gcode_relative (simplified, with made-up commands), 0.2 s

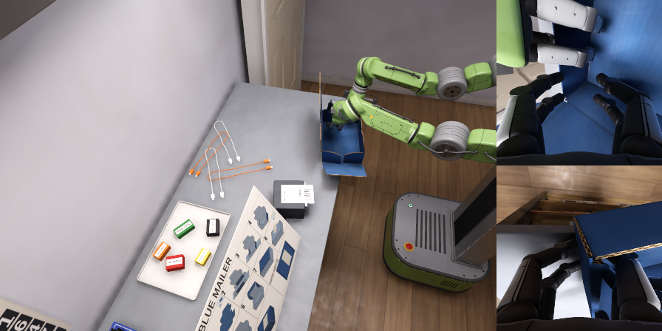R 585 -106 17, 19 19 -96, -11 98 18, 5, tips 18 -8 142, 18 13 143, -18 17 143, -18 -3 143. L 637 -55 73, 31 -58 -76, -13 76 -64, 47, tips 18 32 146, 18 -31 147, -18 -32 147, -18 31 147. Base. Camera 579 966 1036, 27 -55 -79, -94 -32 -9

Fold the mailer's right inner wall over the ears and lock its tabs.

T1 G91 G1 X0.8 Y-0.5 Z2.1 A0.1 B0.0 C-0.2 S0.0
T1 M100 (thumb) 0.0 1.3 -0.6
T1 M100 (index) 0.0 -1.5 -1.5
T1 M100 (middle) 0.0 -1.5 -1.5
T1 M100 (ring) 0.0 1.1 -2.0
T2 G91 G1 X-0.4 Y4.8 Z9.8 A0.0 B0.0 C0.0 S26.3
T2 M100 (index) 0.0 1.2 -0.3
